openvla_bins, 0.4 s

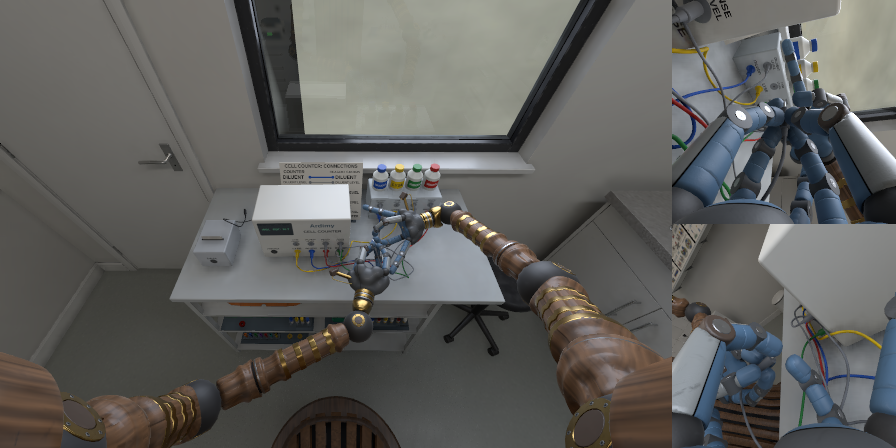R 133 47 957, -95 30 2, 20 59 78, 13, tips 0 -16 163, 143 0 160, 0 16 163, -145 0 158. L 132 85 927, 26 -69 68, -53 -69 -50, 8, tips 0 14 178, 13 0 178, 0 -14 179, -15 1 178. Base. Head 0 50. Camera 1756, 0 -64 -77

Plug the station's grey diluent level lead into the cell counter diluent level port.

142 95 110 151 143 109 18 128 128 128 128 128 128 128 128 128 128 128 128 109 122 117 128 109 142 0 128 128 128 128 128 128 128 128 128 128 128 128 128 128 128 128 128
